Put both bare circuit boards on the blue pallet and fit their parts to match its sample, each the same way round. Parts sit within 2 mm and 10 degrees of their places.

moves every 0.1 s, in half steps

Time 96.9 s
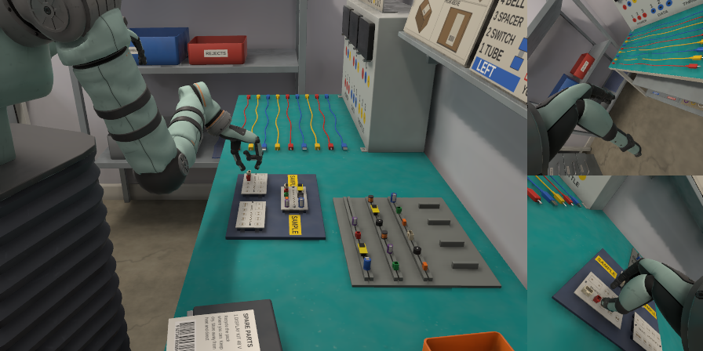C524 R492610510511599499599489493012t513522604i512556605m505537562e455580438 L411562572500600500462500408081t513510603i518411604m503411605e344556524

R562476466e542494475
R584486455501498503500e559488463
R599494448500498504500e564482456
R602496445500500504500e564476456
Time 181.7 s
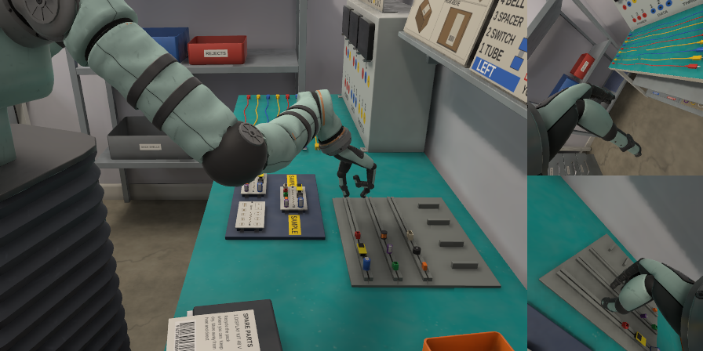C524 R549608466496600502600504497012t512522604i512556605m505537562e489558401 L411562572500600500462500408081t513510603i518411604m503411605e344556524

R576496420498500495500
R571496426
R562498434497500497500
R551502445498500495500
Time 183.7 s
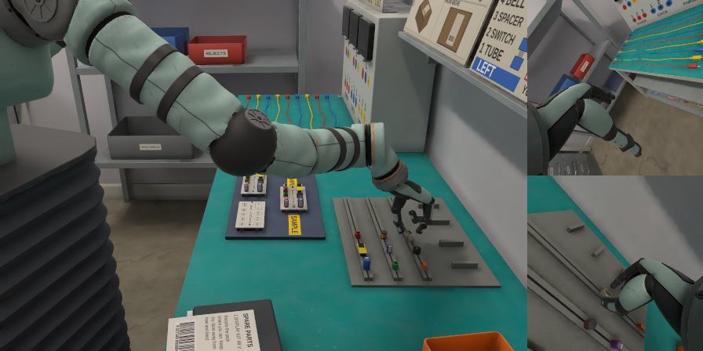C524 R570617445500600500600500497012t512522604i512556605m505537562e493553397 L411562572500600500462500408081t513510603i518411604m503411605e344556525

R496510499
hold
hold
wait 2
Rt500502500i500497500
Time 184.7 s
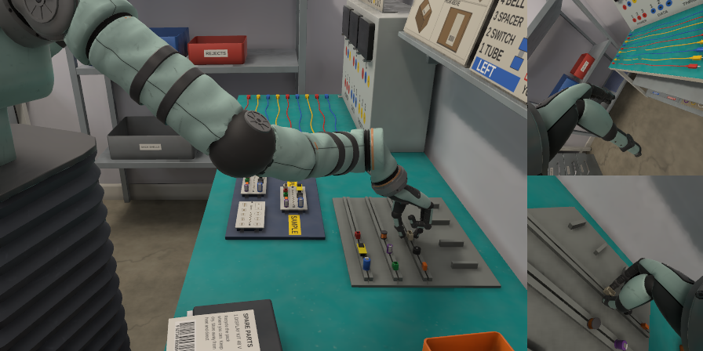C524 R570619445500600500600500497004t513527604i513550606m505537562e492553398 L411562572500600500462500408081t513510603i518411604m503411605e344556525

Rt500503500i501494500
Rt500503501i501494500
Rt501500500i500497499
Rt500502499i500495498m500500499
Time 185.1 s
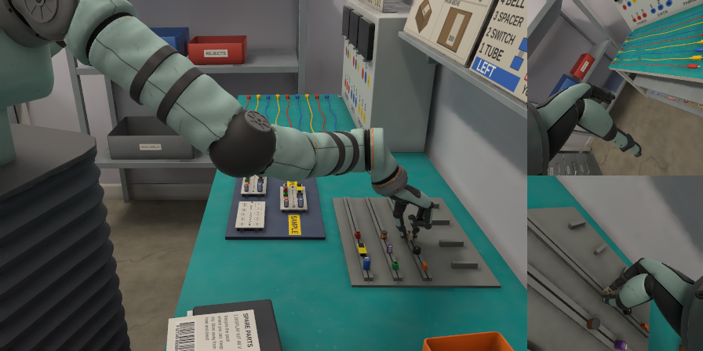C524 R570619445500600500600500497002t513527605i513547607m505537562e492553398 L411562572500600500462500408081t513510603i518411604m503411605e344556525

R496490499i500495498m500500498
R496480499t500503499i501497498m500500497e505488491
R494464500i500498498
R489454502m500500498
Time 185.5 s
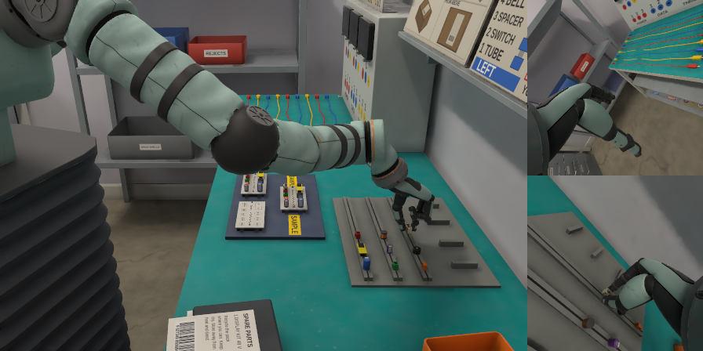C524 R569614445500600500600500497003t513526605i514546606m505537559e493551396 L411562572500600500462500408081t513510603i518411604m503411605e344556525

R470458510
R450466519
R426478532
R408490540
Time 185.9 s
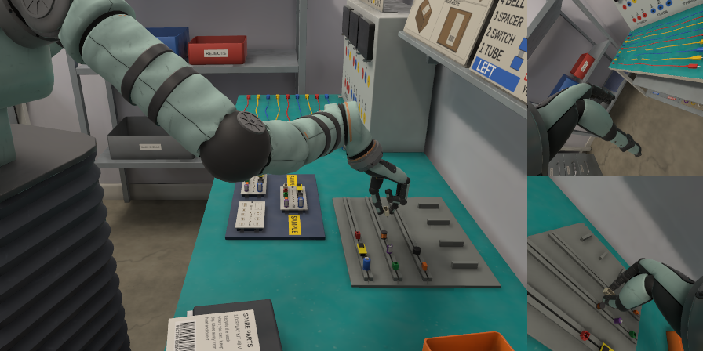C524 R556608451500600500600500497002t513527604i514547605m505537559e491552391 L411562572500600500462500408081t513510603i518411604m503411605e344556525

R400496543
R397498544
R396498544e469534508
R396498544e469536514
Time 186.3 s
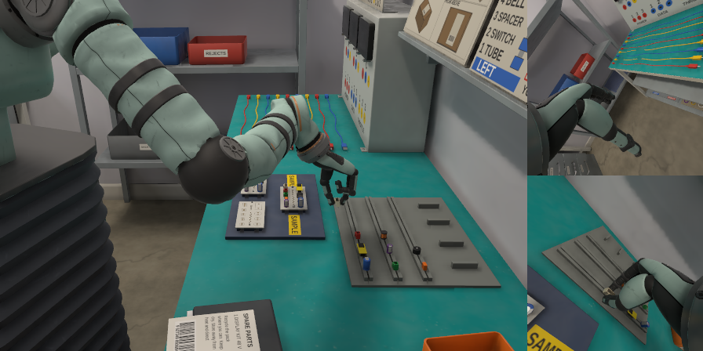C524 R534608460500600500600500497002t513527604i514547605m505537559e483559390 L411561572500600500462500408081t513510603i518411604m503411605e344556525

R396498544e464544522
R395498546e459548529
R397498546e454548536
R397498544e450548541
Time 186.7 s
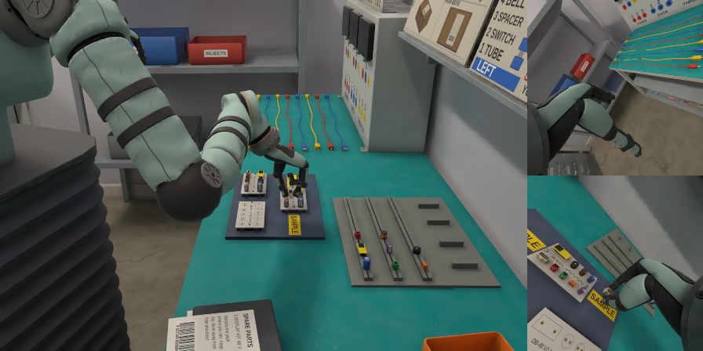C524 R511608470500600500600500497002t513527604i514547605m505537559e474569396 L411562572500600500462500408081t513510603i518411604m503411605e344556525

R403498542e448544542
R410498539e448538542
R426504532e454528536
R441512525e464520527
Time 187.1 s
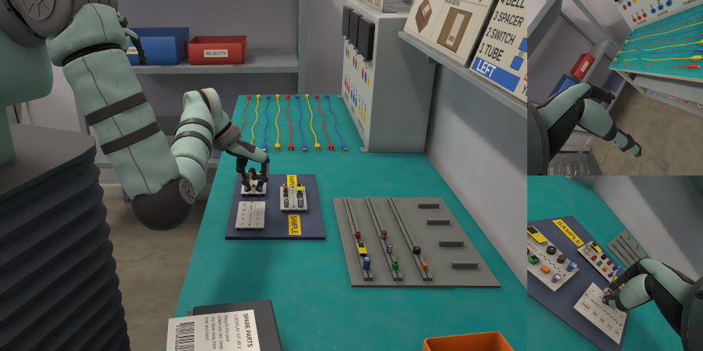C524 R493609478500600500600500497002t513527604i514547605m505537559e463577404 L411562572500600500462500408081t513510603i518411604m503411605e344556524

R462520515e482510514
R481526506e498502506
R491524501e504500500
R496516499e504498500
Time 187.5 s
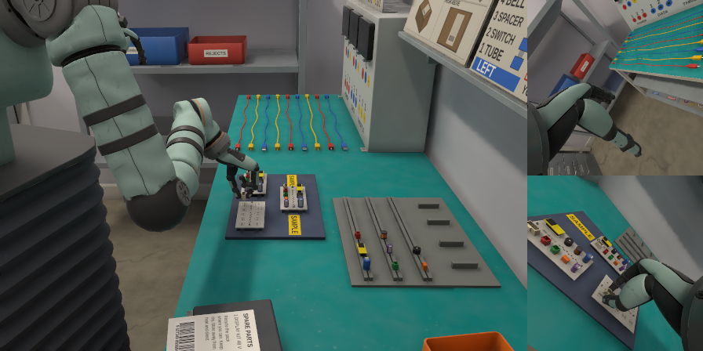C524 R489614479500600500600500497002t513527604i514547605m505537559e460579405 L411562572500600500462500408081t513510603i518411604m503411605e344556525

R499506497e504498500
hold
hold
hold
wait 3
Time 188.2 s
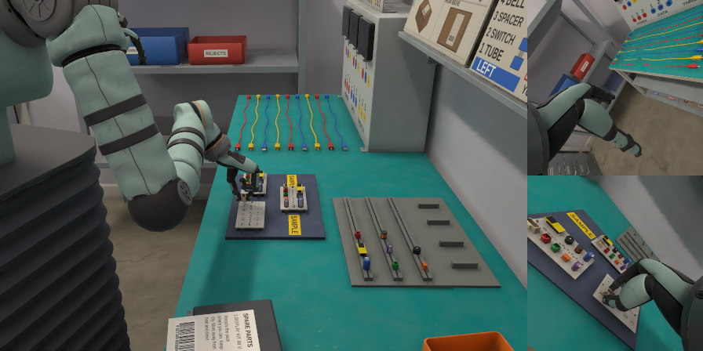C524 R489615479500600500600500497002t513527604i514547605m505537559e461578405 L411562572500600500462500408081t513510603i518411604m503411605e344556525

R500498500497504507500
R500500500494506515500
R499498502497504514500
R500498500498504510500
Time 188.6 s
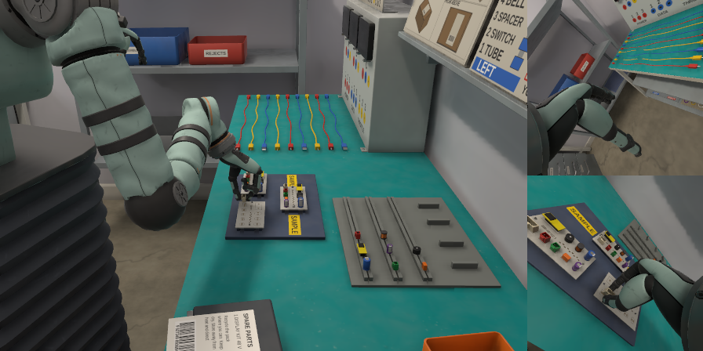C524 R489616480491600498599509494002t513527604i514547605m505537559e459580408 L411562572500600500462500408081t513510603i518411604m503411605e344556525

hold
R498500499
R498500499
R498500499
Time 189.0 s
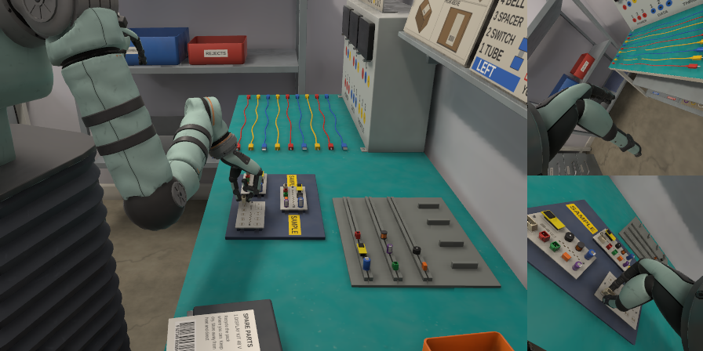C524 R489616479489599497599510493002t513527604i514547605m505537559e458580409 L411562572500600500462500408081t513510603i518411604m503411605e344556524

R498500499
R498500499
R499500497
R499500497
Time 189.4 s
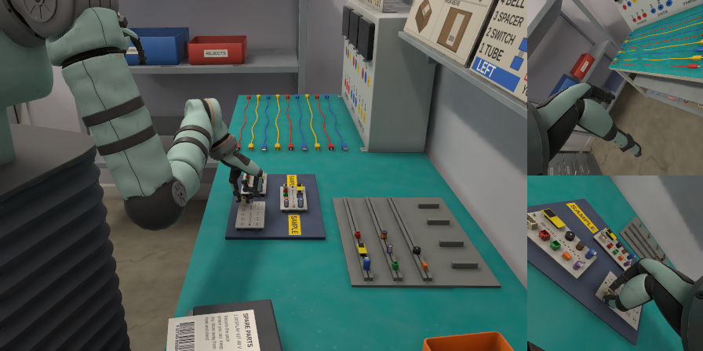C524 R489617479489599497599510493002t513527604i514547605m505537559e459580408 L411562572500600500462500408081t513510603i518411604m503411605e344556525

hold
R498498499
hold
hold
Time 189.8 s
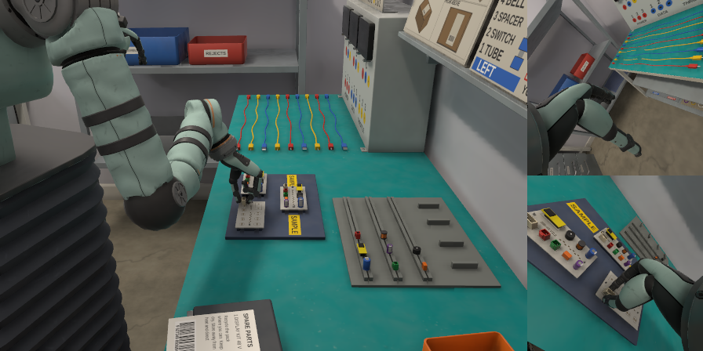C524 R489617479489599497599510493002t513527604i514547605m505537559e459580408 L411562572500600500462500408081t513510603i518411604m503411605e344556525

hold
hold
hold
R498500499
hold
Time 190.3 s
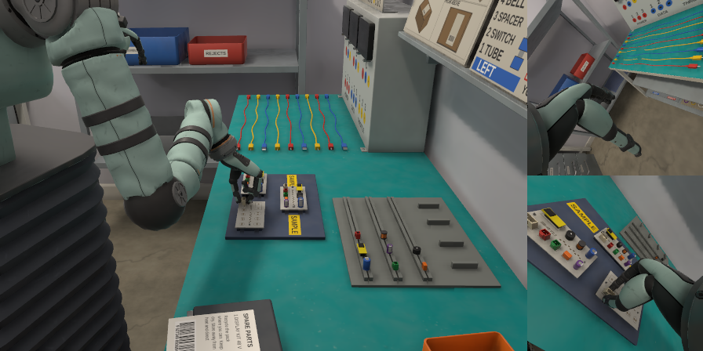C524 R489617479489599497599510493002t513527604i514547605m505537559e459580408 L411562572500600500462500408081t513510603i518411604m503411605e344556525

hold
hold
hold
Rt500502500i500499500
Rt501500500i500499500
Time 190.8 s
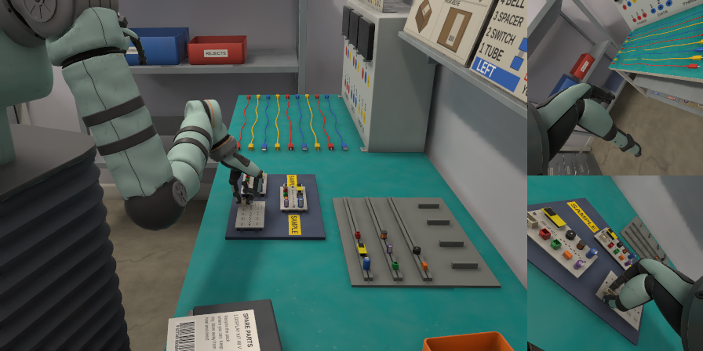C524 R489618480489599497599510493003t513527605i513547605m505537559e459580408 L411562572500600500462500408081t513510603i518411604m503411605e344556525

Rt500499500i500501500
Rt500498500i500502500
Rt500497500i500503500
R499498497t500497500i500503500
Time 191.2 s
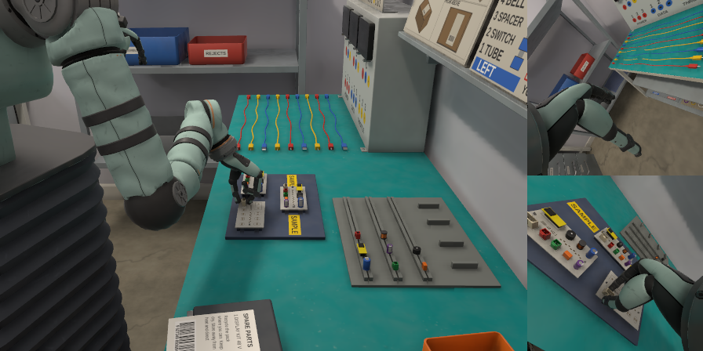C524 R489618480489599497599510493005t513525605i513549605m505537559e459580408 L411562572500600500462500408081t513510603i518411604m503411605e344556525

Rt500497500i499507500m500500501
Rt500499500i499508500m500500502
Ri499508500m500499503
Ri499506500
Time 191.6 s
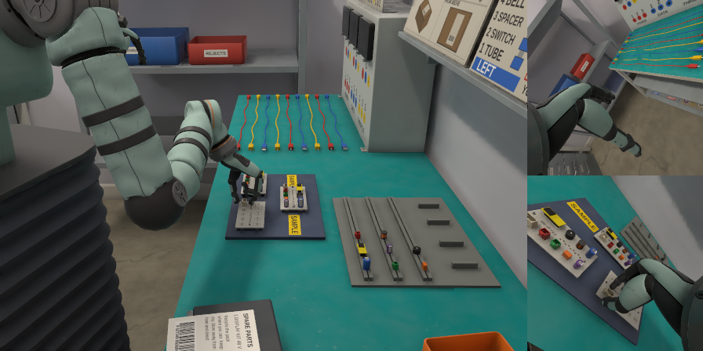C524 R489618479490599497599510493010t513523605i513555605m505537560e459580408 L411562572500600500462500408081t513510603i518411604m503411605e344556525

R500492500i499505501m500500502
R500482500
R501470496i500499500
R507460494e498500506
